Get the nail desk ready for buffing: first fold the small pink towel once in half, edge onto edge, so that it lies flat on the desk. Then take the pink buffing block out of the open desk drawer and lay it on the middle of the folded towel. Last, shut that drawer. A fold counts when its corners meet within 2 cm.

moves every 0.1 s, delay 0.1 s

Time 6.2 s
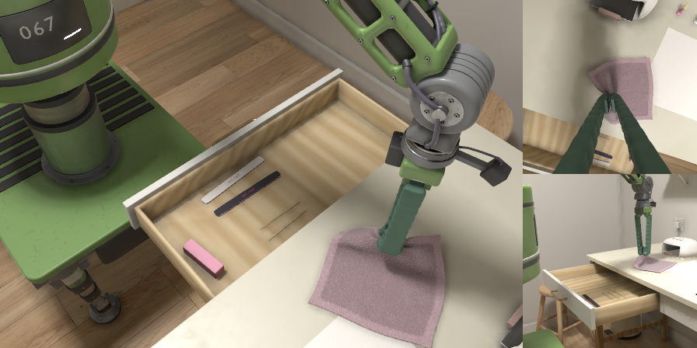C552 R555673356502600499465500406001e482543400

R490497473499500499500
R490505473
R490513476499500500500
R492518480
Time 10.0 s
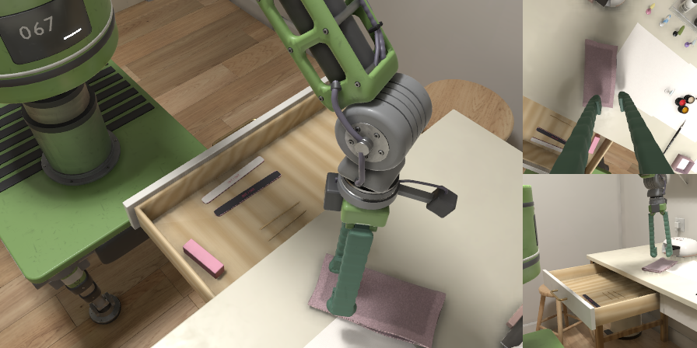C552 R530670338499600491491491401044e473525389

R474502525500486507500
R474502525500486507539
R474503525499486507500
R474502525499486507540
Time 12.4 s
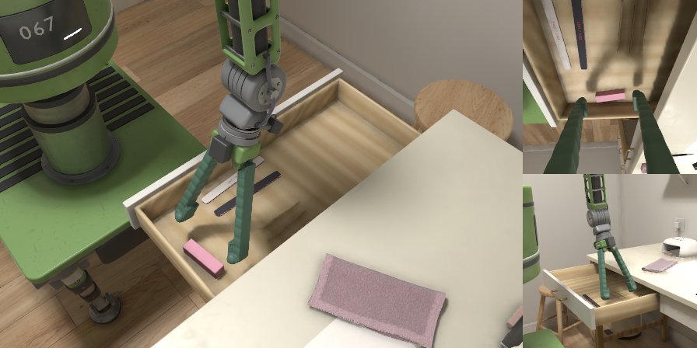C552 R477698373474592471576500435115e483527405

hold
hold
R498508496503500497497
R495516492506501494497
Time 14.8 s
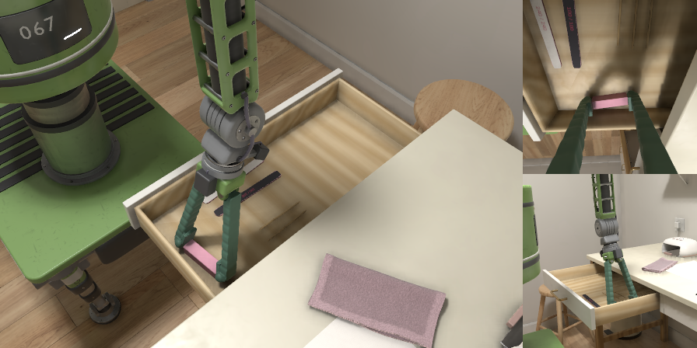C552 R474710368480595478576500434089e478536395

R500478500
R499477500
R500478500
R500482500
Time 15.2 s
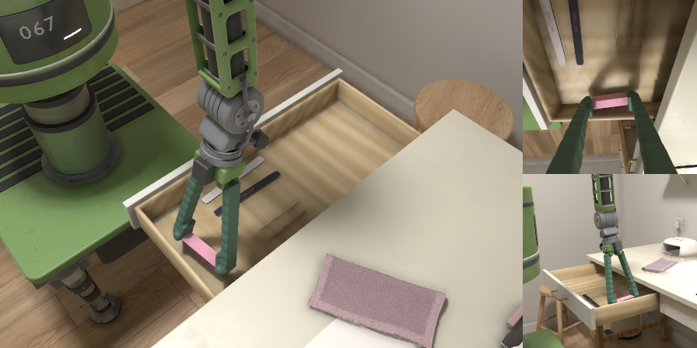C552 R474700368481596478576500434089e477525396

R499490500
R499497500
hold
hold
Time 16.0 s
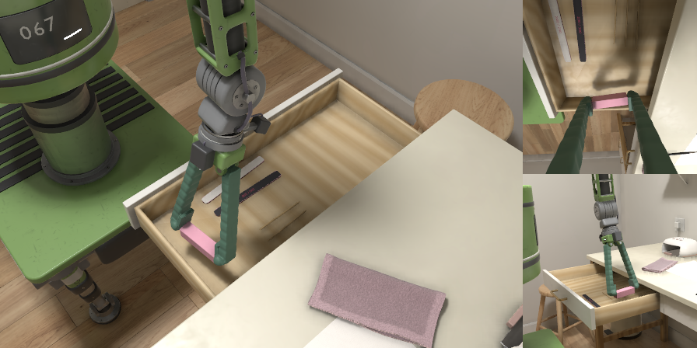C552 R475690368481596477576500435089e475514397

R502460498500499500500
R506463497500497501500
R514470494500496501500
R523478491500496501500
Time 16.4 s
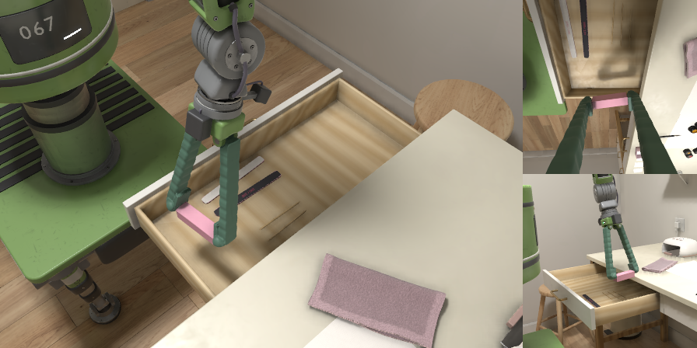C552 R476674368482596477577499436089e471502400

R532487486500496500500
R539494483500495500500
R544498481500494500500
R547500480500494500500
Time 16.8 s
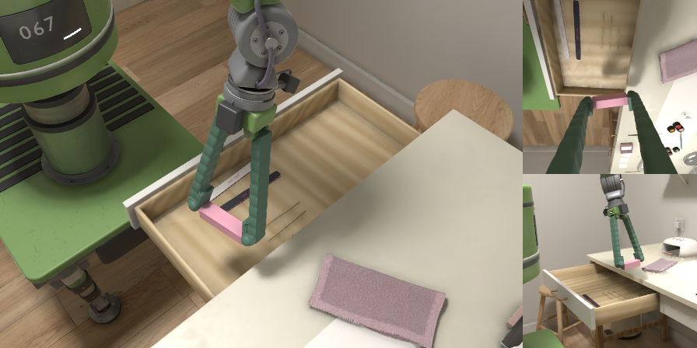C552 R489668362482596476581500442089e472500402

R547500480500494499500
R547500479499493499500
R548500479499493499500
R548501480499494499500
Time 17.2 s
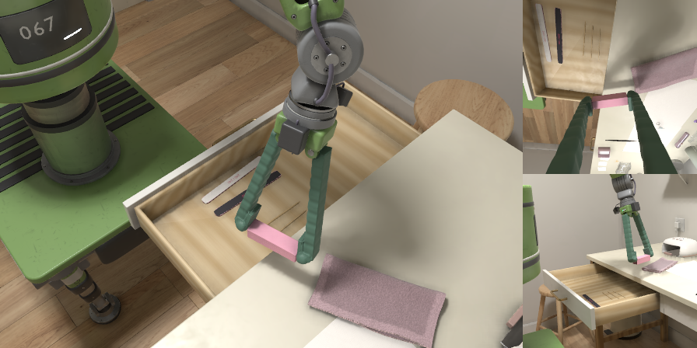C552 R512668352484596475587502450089e477513402

R547500480499494498500
R547500480499494498500
R544502480499494499500
R541506482499494499500
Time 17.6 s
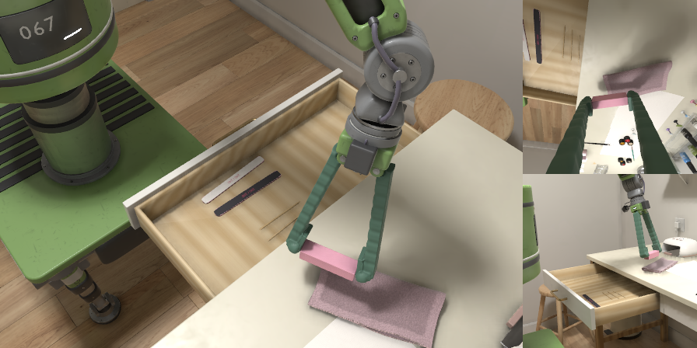C552 R531667345486596474590501457089e480523401

R534513485499495498500
R527519487499497498500
R518523491
R511524495499499499500
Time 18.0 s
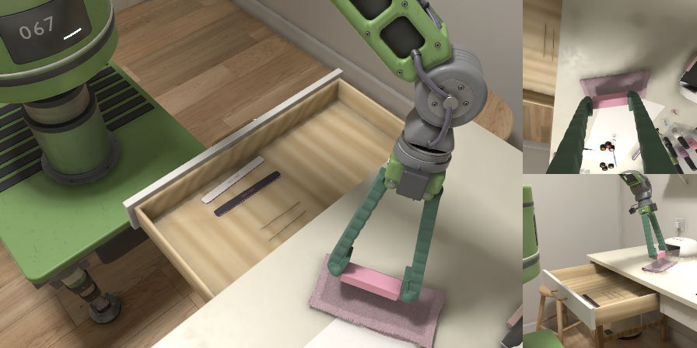C552 R546673338488596474593502463089e483546401

R506520497
R503515499
R501508499
R500502500
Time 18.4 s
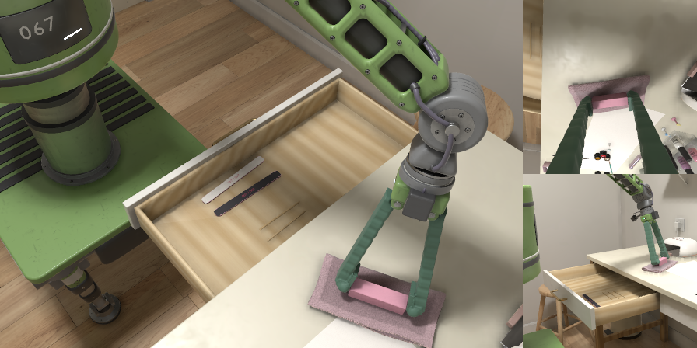C552 R549681337489596473593501464089e482562402

hold
hold
R500500500500500500520
hold
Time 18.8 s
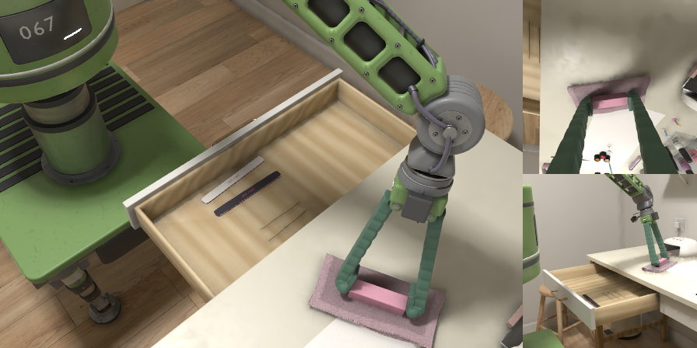C552 R549682337489596473593500464089e482561402

hold
hold
hold
hold
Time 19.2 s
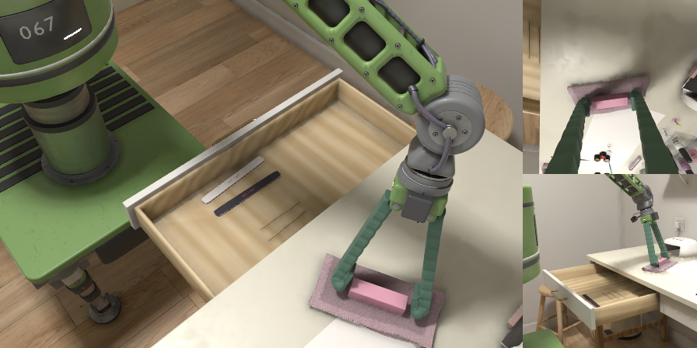C552 R549682337489596473593500464109e482561402

R500499500
R501489500
R501478500
R499471502
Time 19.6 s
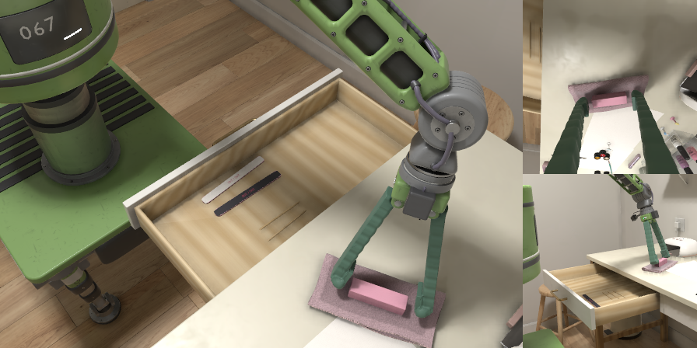C552 R549677337489596473593500464109e482555402

R496471505500501500500
R492477513500505499500
R487486521500509499500
R484495527501513498500
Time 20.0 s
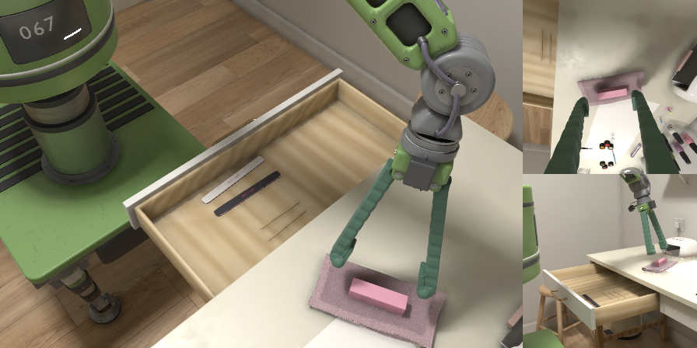C552 R547668341490596473591498459109e483540402

R482502530501515498500
R481504532501515498500
R482504533501515498500
R481504532502516498500
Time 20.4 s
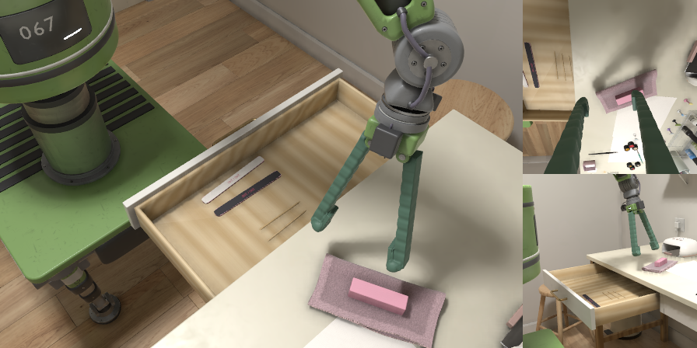C552 R538668356488596476578494438109e484524408

R481504531502516498500
R481504532502515498500
R481504533501515498491
R482504532501516498500
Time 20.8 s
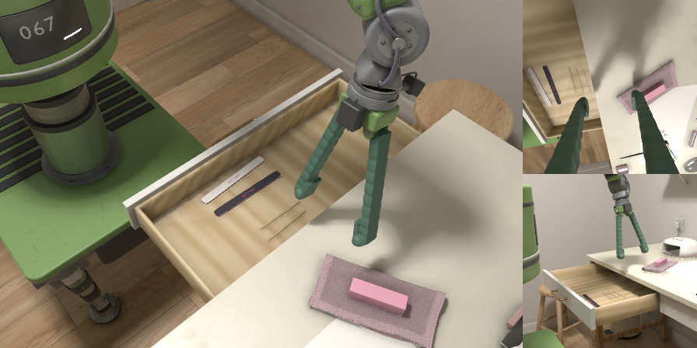C552 R529670370487597480561492421109e484516412

R482504532502516498484
R481504532502515498500
R481504532501515498477
R482504532501515498500
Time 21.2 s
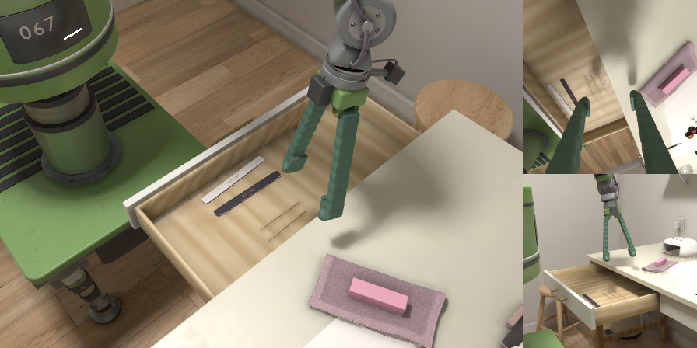C552 R521672385487598484541491409094e484510417

R482505532502516498483
R482504532502516498500
R481504532501515498490
R481504532501515498500
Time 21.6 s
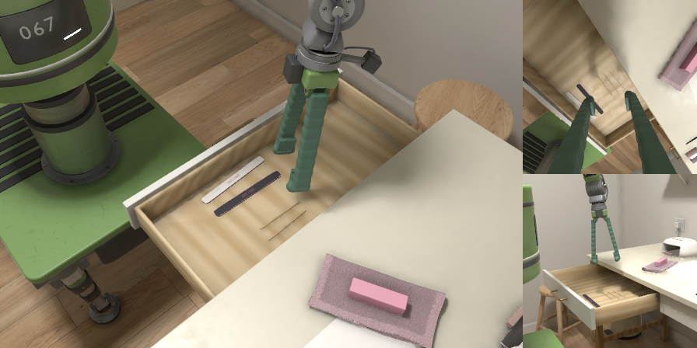C552 R513674399487598488518491402073e484506422

R482504532502515498489
R481504532502515498500
R481504532501515498489
R481504532501516498500
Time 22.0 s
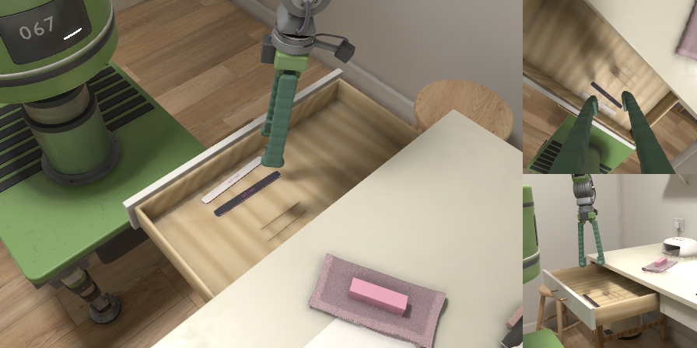C552 R505676413489599492494491401057e484503428

R482505532502516498489
R482505531502515498500
R481504532502515498494
R481504532502515498500
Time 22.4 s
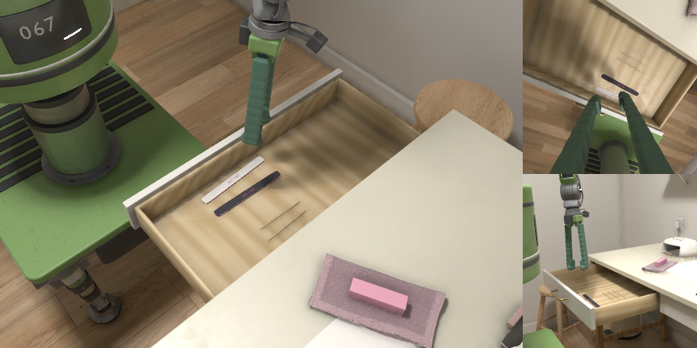C552 R497678427491600496471493405044e485501435

R481504532502515498500
R481504532502516498500
R481505532502516497500
R481508531501515497500
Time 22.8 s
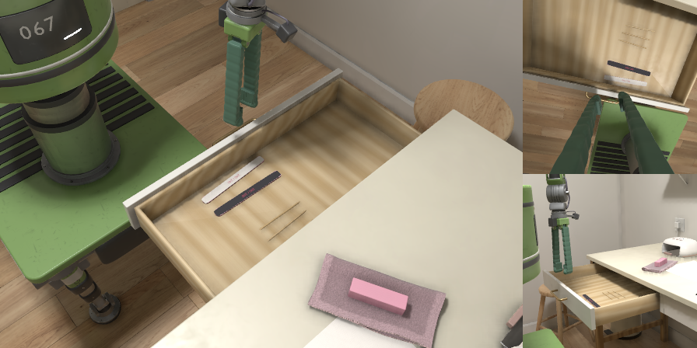C552 R490679440494600499451496413044e485501441

R481511529501515498500
R482518526501516498500
R485525522501515498500
R490532515501512498500
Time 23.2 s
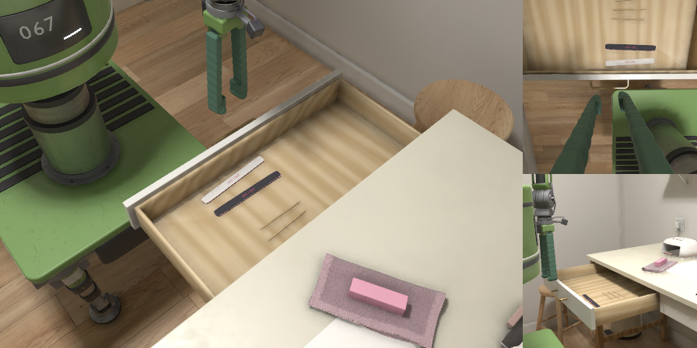C552 R483685453498600501432499426044e488505451

R495536509500508498500
R498536504500504499500
R500534501
R500528499500500500500
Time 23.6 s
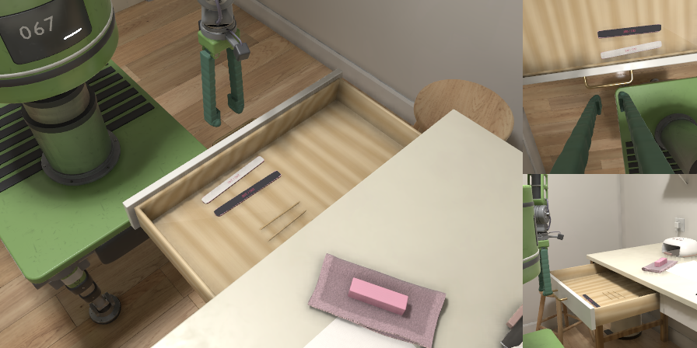C552 R481701456500600501425500434044e493521456

R500521499499500499500
R500511499
hold
R500500500
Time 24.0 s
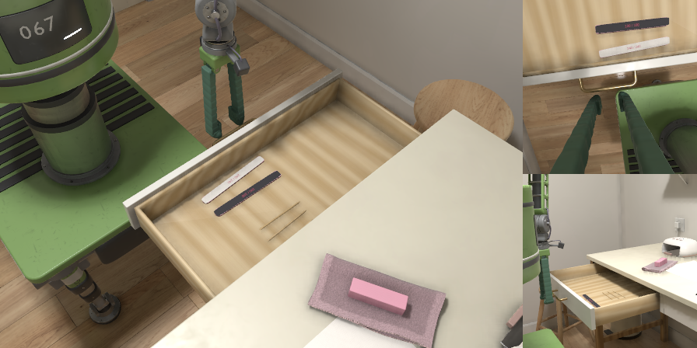C552 R481709456500600500425500434044e495530457

hold
R501500499
R504500495
R507500492
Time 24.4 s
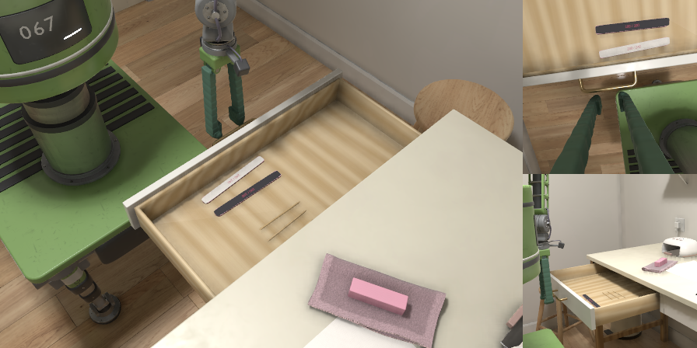C552 R481709455500600500425500434044e495530456

R508500490
R510500489
R514500486
R519499482
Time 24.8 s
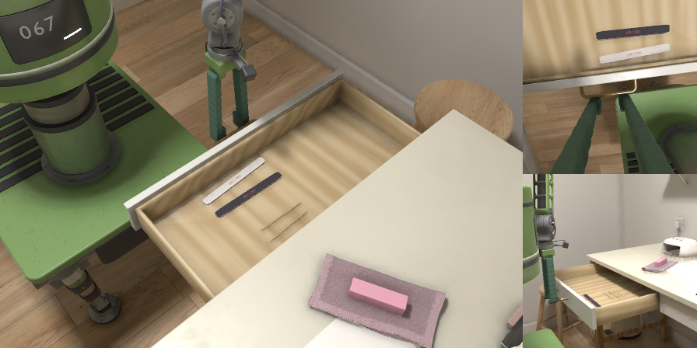C552 R485709451499600500426500433044e495530450

R523499477
R528498472
R532498467
R535498464
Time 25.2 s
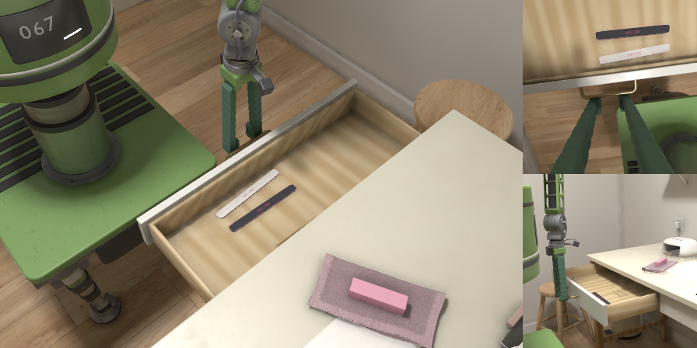C552 R493709441499600500425499433044e494530443

R536498463
R537498463
R537498462
R538498461
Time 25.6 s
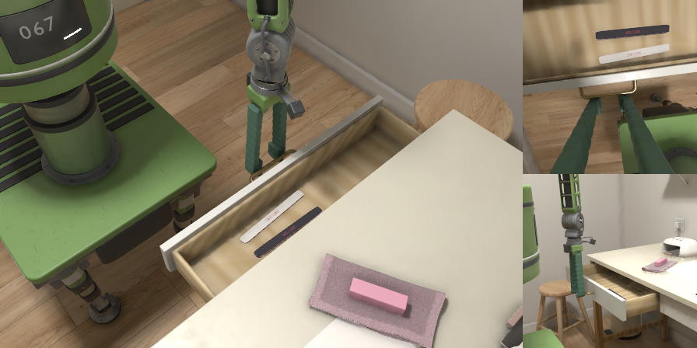C552 R508709424498600501425499433044e492532428

R538498461
R537498462499501498500
R535498465
R532498468
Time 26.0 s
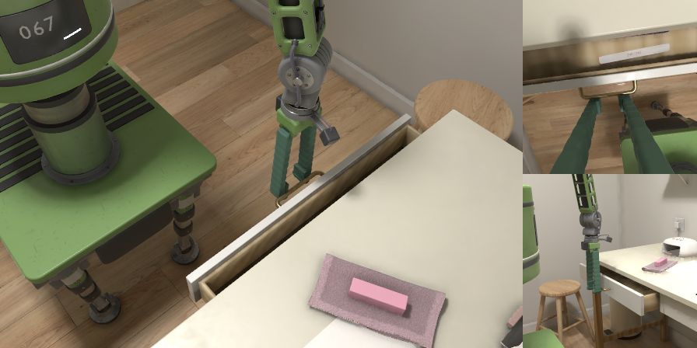C552 R519709411498600501425499433044e491535421

R529498471
R526498475
R523498479
R520498482
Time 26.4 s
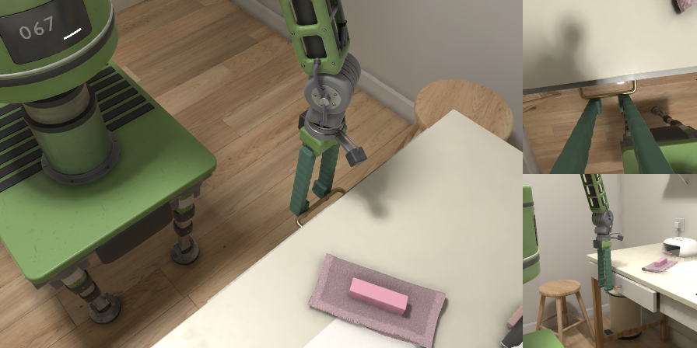C552 R529709401498600501425499433043e489540416

R517498485
R514498488
R510498493
hold
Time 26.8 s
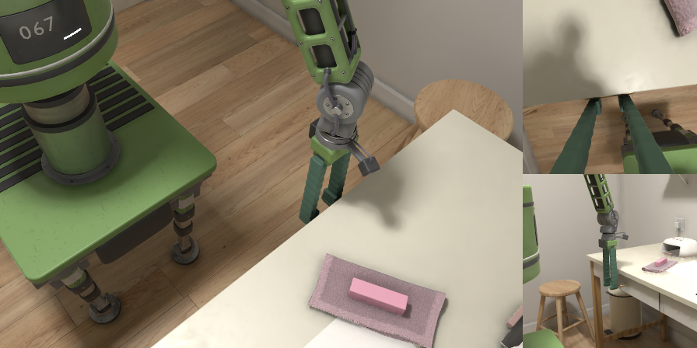C552 R532709396498600501425499433044e489543414

hold
R502496503500501499508
R495493510500501499540
R486487519500501499540
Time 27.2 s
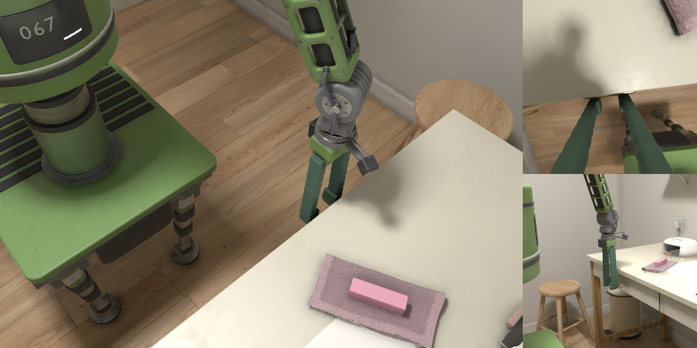C552 R532708398500600500425500434044e489540415

R479483523500500500540
R480478522500500500540
R484473519500500501540
R488472514500500501540
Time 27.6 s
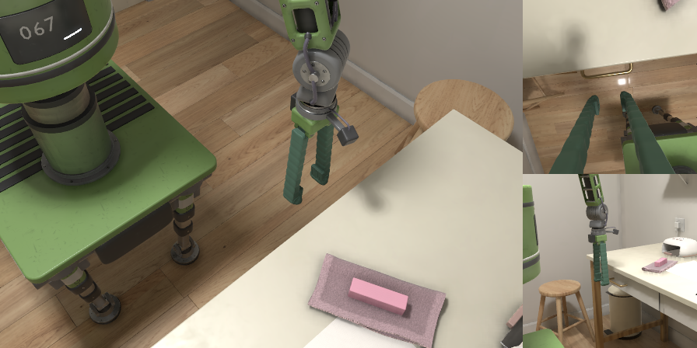C552 R524698407501600499425500434063e489526419

R491476510501500501540
R494481507501500501540
R495486506500500501540
R497492503500500501540
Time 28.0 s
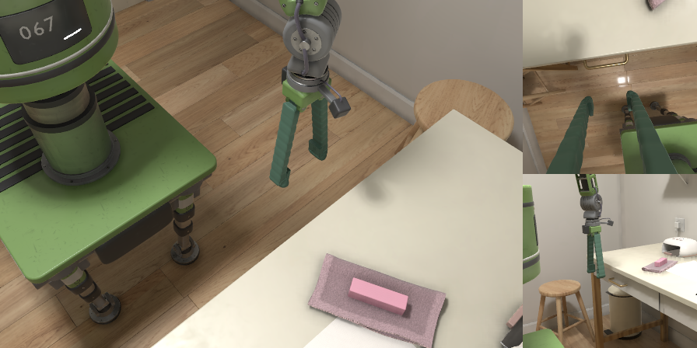C552 R521690410501600500425500434088e488518421

R499498501501500501540
R501500499501500500540
R500500500500500500500
R500500500
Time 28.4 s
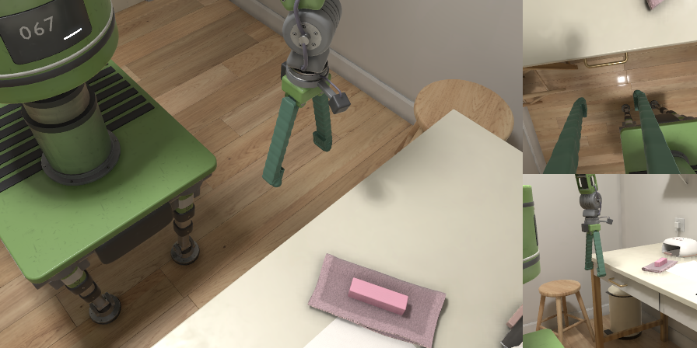C552 R520689411500600500425500434127e487516422

hold
hold
hold
hold
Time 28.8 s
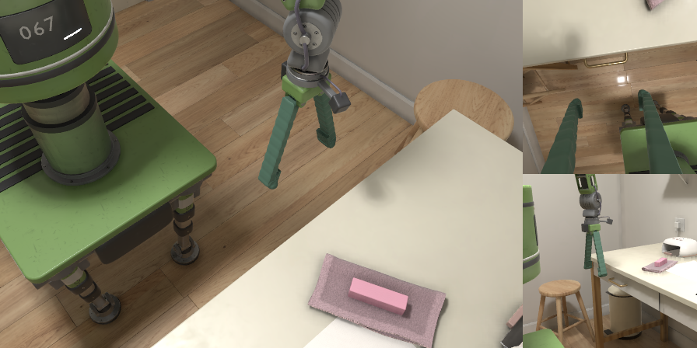C552 R520689411500600500425500434140e487516422

hold
hold
hold
hold
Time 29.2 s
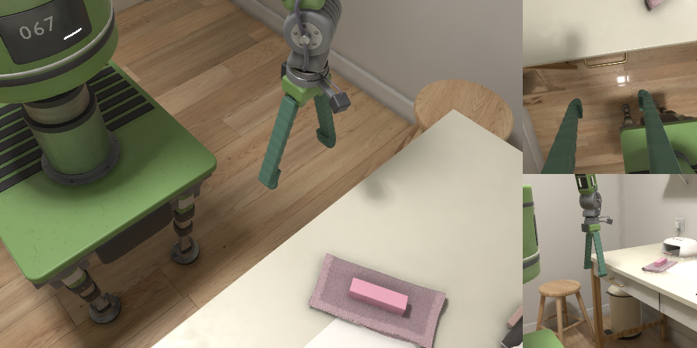C552 R520689411500600500425500434140e487516422

hold
hold
hold
hold
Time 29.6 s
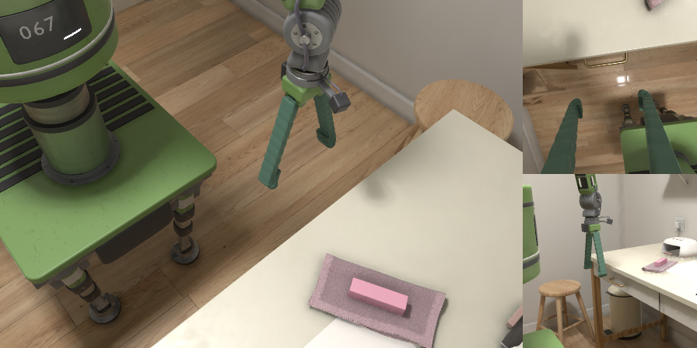C552 R520689411500600500425500434140e487516422

done
